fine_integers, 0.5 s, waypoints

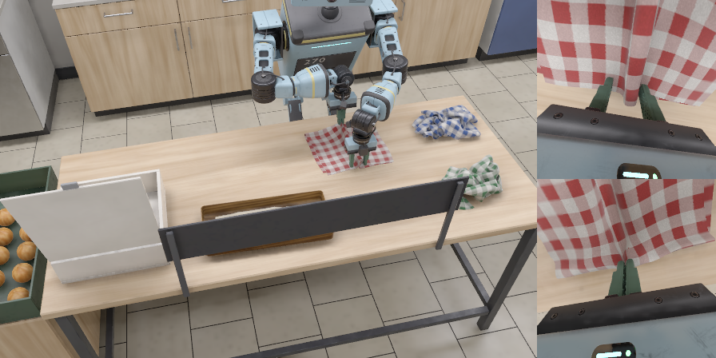R 416 -18 55, 7 0 -100, -1 -100 -1, 2. L 631 -10 17, 0 0 -100, 0 100 0, 44. Base. Camera 1966 -582 1386, -69 11 -71, 19 98 -3
41556,-1803,5510,-31344,124,-1111,202,63091,-1046,1662,-62,-31387,19,4373,0,0,0

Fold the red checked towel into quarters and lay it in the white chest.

41554,-1802,5512,-31315,37,-995,0,63125,-1515,1730,-60,-31384,18,1174,0,10,0
